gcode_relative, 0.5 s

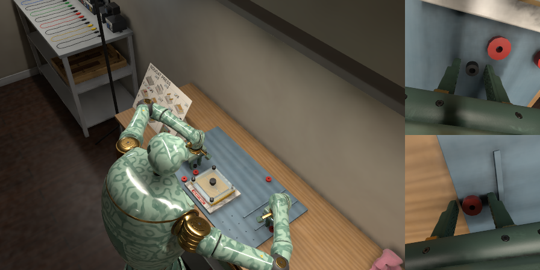R 473 -293 884, 0 0 -100, 0 100 0, 48. L 407 212 884, 0 0 -100, -100 0 0, 38. Base. Camera -317 -775 2354, 43 55 -71, 80 -59 2

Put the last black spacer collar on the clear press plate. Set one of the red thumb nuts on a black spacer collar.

T1 G91 G1 X0.1 Y0.1 Z-0.5 A0.2 B0.0 C0.1 S18.1
T2 G91 G1 X0.2 Y-0.7 Z0.3 A-0.1 B0.1 C0.1 S14.2
